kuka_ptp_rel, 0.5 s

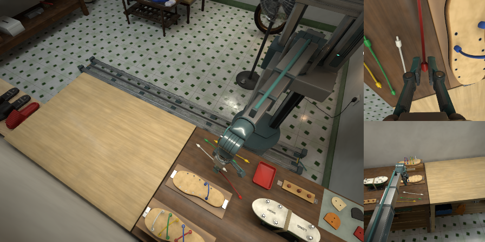R joints 7 89 127 127 -1 -83 97, 784 -91 92, 11 -2 -99, 97 -24 11, 12. Torso joints 638. Base. Camera 1109 -62 947, -45 -31 -84, -55 84 -1

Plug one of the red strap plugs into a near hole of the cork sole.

PTP_REL {A1 4.45, A2 -2.56, A3 -42.5, A4 -42.5, A5 22.63, A6 27.29, A7 13.43}
GRIP(0.0)
